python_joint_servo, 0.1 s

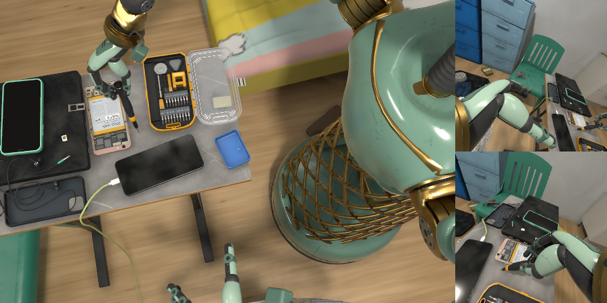R joints 122 40 45 80 -63 -41 48, 512 -187 97, -11 41 -90, 96 -20 -20, 10, tips 13 28 104, 20 51 105, 5 50 105. L joints 170 22 -14 120 -109 30 150, 426 165 212, 19 -87 -45, -88 -35 32, 81, tips 13 10 103, 18 -89 104, 3 -89 105. Torso joints 419. Camera 398 200 853, -7 -29 -95, -97 22 0
right.servo_j([2.135, 0.703, 0.779, 1.389, -1.096, -0.720, 0.829])
right.gripper.move(0.010)
right.move_thumb(0.013, 0.028, 0.104)
right.move_index(0.020, 0.051, 0.105)
right.move_middle(0.005, 0.050, 0.105)
left.servo_j([2.969, 0.378, -0.249, 2.089, -1.906, 0.527, 2.617])
left.gripper.move(0.081)
left.move_thumb(0.013, 0.010, 0.103)
left.move_index(0.018, -0.089, 0.104)
left.move_middle(0.003, -0.089, 0.105)
torso.move(0.419)

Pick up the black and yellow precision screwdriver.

right.servo_j([2.144, 0.514, 0.745, 1.266, -1.088, -0.850, 0.911])
right.gripper.move(0.009)
right.move_middle(0.005, 0.051, 0.105)
left.servo_j([2.970, 0.378, -0.250, 2.089, -1.908, 0.529, 2.617])
